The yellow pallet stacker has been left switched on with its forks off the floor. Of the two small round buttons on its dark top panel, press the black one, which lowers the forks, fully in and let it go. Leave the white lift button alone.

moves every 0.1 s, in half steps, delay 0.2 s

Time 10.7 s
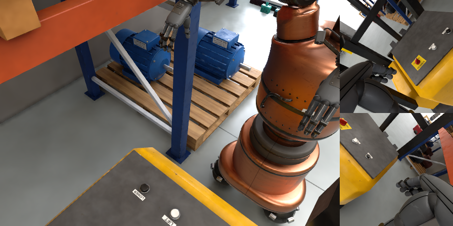C547 R507606429501600500435501424081t513490603i518589604m503590605r489590602e568509485 L580599348500600500565500576080t513510603i518411604m503411605r489410602e656507385

hold
Rt506503501i500503499m500501500
Rt531522501i501508497m500508499r500503499
Rt549548489i503521488m500519496r499511496
Rt544570472i504527481m500530487r497524487
Rt512577460i504524481m500529483r496526483
Rt491556467i502515486m500517489r497519486
Rt483532481i501503497m501508493r498508494
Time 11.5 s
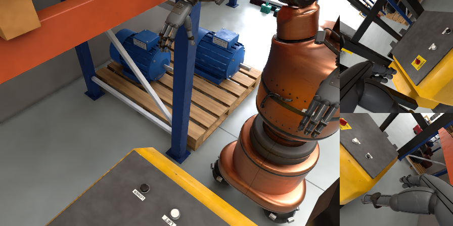C547 R507606429501600500435501424066t560529596i520607595m503608601r488601598e568509485 L580599348500600500565500576080t513510603i518411604m503411605r489410602e656507385

Rt488510495i499497503
Rt495497504i494477518m500480512r500492507
Rt493483510i492450524m499440514r502455517
Rt485470510i493432518m501416486r505423497
Rt475462502i497445507m502432462r506426465
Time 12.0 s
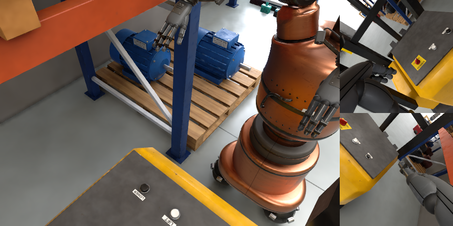C547 R507606429501600500435501424022t550584565i521614589m504623591r485618587e568509485 L580599349500600500565500576080t513510603i518411604m503411605r489410602e656507385

Rt475467497m503467460r505456455
Rt483479495m501493479
Rt491490496i500495499m500499493
Rt496497497i500497499r500500496
R496504489498500501500t498498498i500497499m500500499
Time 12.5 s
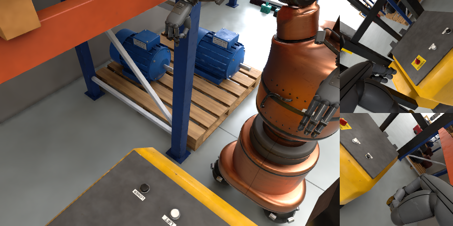C547 R507606429501600500435501424000t523541571i514546606m505537564r492534559e568509485 L580599349500600500565500576080t513510603i518411604m503411605r489410602e656507385

R491514469496500501500t498498499i501497499
R483524447494500502500t499499499
R476532428493500505500
R474538416493500505500i500499500
R474540410491500503500i500499500
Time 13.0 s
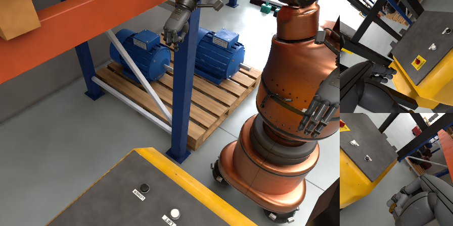C547 R505609422500600498436498423000t518537568i515541605m505537562r492534555e563512482 L580599349500600500565500576080t513510603i518411604m503411605r489410602e656507385

R473542408491500503500
R472544410491500505500
R472544410489500506500
R473546412489502506500
R473548414491502505500
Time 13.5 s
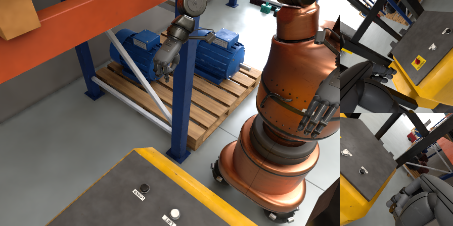C547 R498621398496599491436490424000t518537568i515540605m505537562r492534555e548523467 L579599348500600500565500576080t513510603i518411604m503411605r489410602e656507385

R473550414491500503500
R473552414491500503500
R472556417491500505500
R473558418489500506500
R474560422489500506500
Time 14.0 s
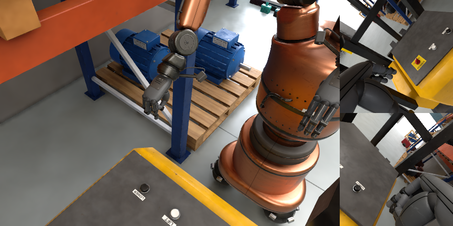C547 R491635373493598482436482425000t518537568i515540605m505537562r492534555e538542450 L580599348500600500565500576080t513510603i518411604m503411605r489410602e656507385

R476566428491502505500
R477572432491502505500
R481574441491500505500
R484572457491500505500
R489562476493500505500
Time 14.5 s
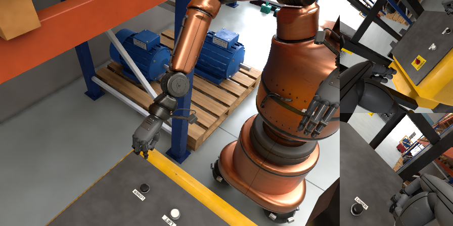C547 R485653351488596474437473428000t518537568i515540605m505537562r492534555e535568435 L579599348500600500565500576080t513510603i518411604m503411605r489410602e656507385

R495546491
R497526499496500501500
R500510500
hold
hold
